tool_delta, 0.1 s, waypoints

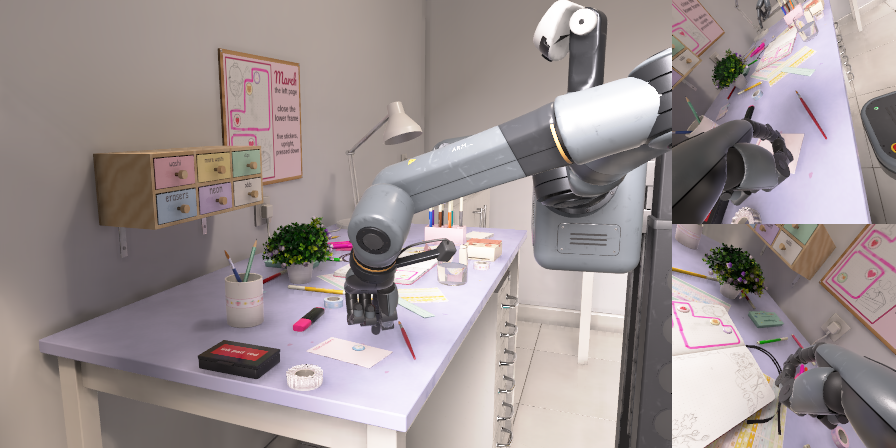R 191 273 1616, -9 100 -1, -99 -9 -7, 0, tips 35 77 95, 29 110 121, 6 40 65, -13 38 59. L 56 319 796, 1 100 -4, 16 -4 -99, 0, tips 36 -77 94, 30 -110 121, 6 -40 65, -13 -37 60. Base. Camera 376, 0 17 98, 100 2 0

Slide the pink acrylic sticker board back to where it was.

R500500500501501499500t500500500i500500500m500500500r500500500 L502495526499500502500t500500500i500499499m500500500r500500500 B500500500
